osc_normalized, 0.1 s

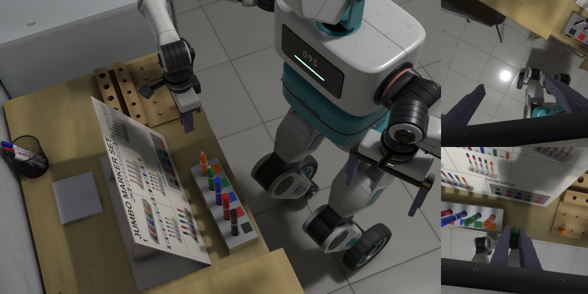R 411 -155 182, 0 -1 -100, -26 -97 1, 17. L 249 330 306, 0 0 -100, 33 -94 0, 128. Base. Camera 820 625 1398, -30 -46 -84, -79 61 -6

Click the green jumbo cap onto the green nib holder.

[0.026, 0.147, 0.018, 0.000, 0.000, 0.000, 1.00, 0.000, 0.000, 0.000, 0.000, 0.000, 0.000, -1.00, 0.000, 0.000, 0.000]
